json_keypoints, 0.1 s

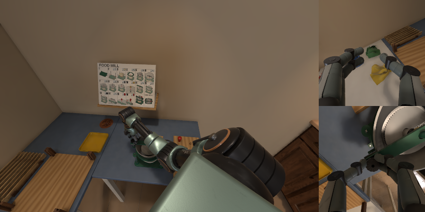R 555 -303 202, 0 0 -100, -99 -13 0, 17, tips 0 -18 145, 12 13 145, -12 20 146. L 508 366 364, 84 43 -34, 29 -87 -39, 32, tips 0 25 145, 12 -24 147, -12 -24 147. Base. Head -48 40. Camera 111 -65 896, 51 -57 -64, -75 -66 0
{"right": {"points": [555.0, -302.7, 322.1, 573.5, -300.2, 202.1, 536.6, -305.0, 202.1], "thumb": [0.0, -17.6, 144.8], "index": [11.5, 12.9, 145.2], "middle": [-11.5, 20.5, 146.3]}, "left": {"points": [407.4, 314.2, 404.7, 515.5, 343.0, 354.1, 500.2, 388.7, 374.3], "thumb": [0.0, 25.1, 145.4], "index": [11.5, -24.4, 147.0], "middle": [-11.5, -24.0, 146.7]}, "base": [0.0, 0.0, 0.000], "head": [-0.844, 0.698]}

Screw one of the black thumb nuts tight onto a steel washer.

{"right": {"points": [553.7, -300.2, 323.9, 568.7, -298.1, 203.9, 538.6, -301.8, 203.9], "thumb": [0.0, -18.6, 144.8], "index": [11.5, 14.2, 145.4], "middle": [-11.5, 21.6, 146.4]}, "left": {"points": [407.2, 314.9, 404.6, 515.4, 343.4, 353.9, 499.9, 389.6, 374.3], "thumb": [0.0, 25.7, 145.3], "index": [11.5, -24.5, 147.0], "middle": [-11.5, -24.8, 146.7]}, "base": [0.0, 0.2, 0.000]}
